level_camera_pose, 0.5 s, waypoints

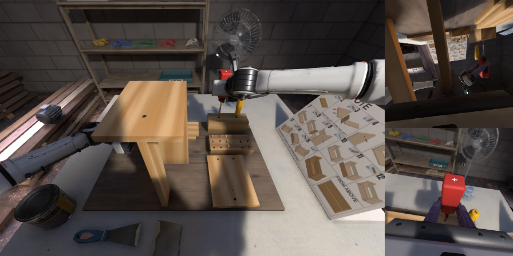R 128 314 564, -2 57 82, 100 0 3, 42. L -74 351 345, 100 0 0, 0 0 100, 15. Base. Head 0 43. Camera 528, 0 68 73, 100 0 0
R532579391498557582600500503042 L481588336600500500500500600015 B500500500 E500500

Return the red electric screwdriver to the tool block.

R532582391497557582600500503032 L481588336600500499501500600000 E501500
